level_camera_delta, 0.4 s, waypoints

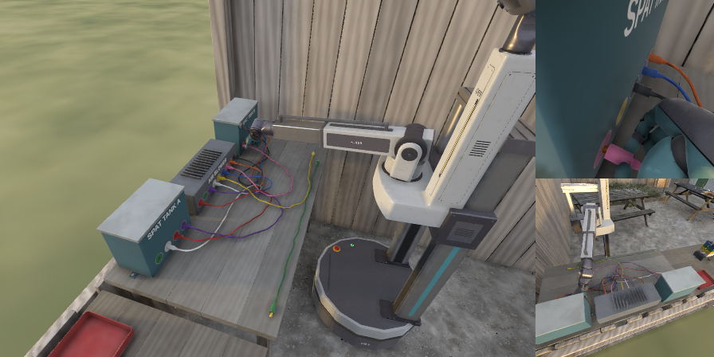R -105 864 1376, -45 89 -2, 28 16 94, 0, tips 17 36 104, 19 59 102, 7 33 70, -8 28 63, -17 31 56. Base. Camera 902, 1 62 78, 100 -2 0

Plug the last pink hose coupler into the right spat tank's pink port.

R484498501501502505501t504521485i505479484m500500499r500500499l501500500 B500500500
